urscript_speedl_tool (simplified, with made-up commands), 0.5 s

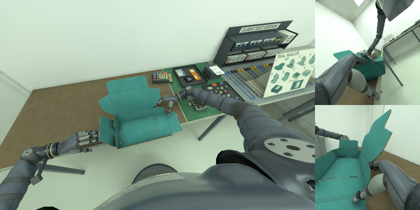R 23 590 383, -47 73 -50, -88 -41 24, 96, tips 26 -12 123, 21 106 124, 4 107 125, -13 107 122, -28 104 103. L -317 546 151, 67 71 23, -65 70 -30, 96, tips 15 12 123, 21 -105 124, 4 -106 125, -13 -107 122, -28 -104 102. Base. Head -15 54. Camera 1425, 0 81 59, 100 0 0

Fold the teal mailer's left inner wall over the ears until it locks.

right: speedl(in_tool([0.007, -0.001, 0.004, 0.08, -0.02, -0.13]), a=5)
right: rq_move(1)
right: set_thumb([-0.021, 0.000, -0.005])
right: set_index([0.000, 0.000, 0.000])
right: set_middle([0.000, 0.000, 0.000])
right: set_ring([0.000, 0.000, 0.000])
right: set_little([0.000, 0.000, 0.000])
left: speedl(in_tool([0.014, -0.078, 0.047, 0.31, 0.38, -0.04]), a=5)
left: rq_move(0)
left: set_thumb([0.000, 0.000, 0.000])
left: set_index([0.000, 0.000, 0.000])
left: set_middle([0.000, 0.000, 0.000])
left: set_ring([0.000, 0.000, 0.000])
left: set_little([0.000, 0.000, 0.000])
set_base([0.000, 0.000, 0.000])
set_head([0.00, 0.00])
